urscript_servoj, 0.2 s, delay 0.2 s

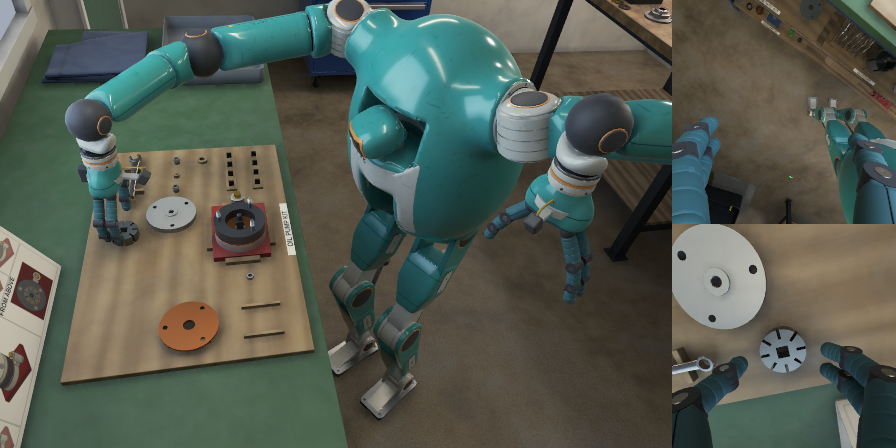R joints 85 44 -62 55 82 -91 -23, 614 -250 62, -1 1 -100, 64 77 0, 73, tips 0 -46 146, 12 45 146, -12 45 147. L joints 95 128 -61 134 -57 96 -59, 233 399 265, 1 0 -100, 0 -100 0, 126, tips 0 75 145, 12 -74 147, -12 -74 147. Torso joints 471. Base. Camera 825 577 822, -51 -51 -69, -75 65 7
servoj([1.4835, 0.7766, -1.0825, 0.9569, 1.4368, -1.5839, -0.4091]) # right
rq_move(106) # right
set_thumb([0.000, -0.046, 0.146]) # right
set_index([0.012, 0.045, 0.146]) # right
set_middle([-0.012, 0.045, 0.147]) # right
servoj([1.6536, 2.2404, -1.0636, 2.3308, -1.0018, 1.6809, -1.0218]) # left
rq_move(0) # left
set_thumb([0.000, 0.075, 0.145]) # left
set_index([0.012, -0.074, 0.147]) # left
set_middle([-0.012, -0.074, 0.147]) # left
set_torso([0.471])
set_base([0.000, 0.000, 0.0000])

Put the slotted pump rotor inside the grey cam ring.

servoj([1.4433, 0.7638, -1.0851, 0.9534, 1.4179, -1.5444, -0.4122]) # right
rq_move(105) # right
set_thumb([0.000, -0.047, 0.146]) # right
